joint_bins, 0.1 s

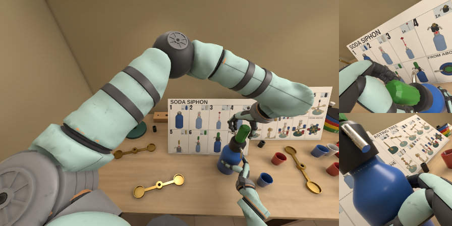R joints 11 7 -32 91 -19 -20 123, 499 14 90, 44 87 -23, 89 -45 -2, 76, tips 15 -4 104, 20 84 104, 5 85 106. L joints 115 25 -104 80 133 -104 173, 497 16 266, -6 -19 -98, -38 -90 20, 45, tips 13 -10 104, 18 -68 106, 4 -68 105. Torso joints 309. Base. Head 34 38. Camera 96 48 646, 61 44 -66, 56 -83 -4

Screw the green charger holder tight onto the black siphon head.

128 128 128 128 128 128 128 194 128 128 128 128 128 128 128 128 128 128 128 128 128 128 128 128 126 128 126 128 128 130 128 128 130 128 128 128 128 128 128 128
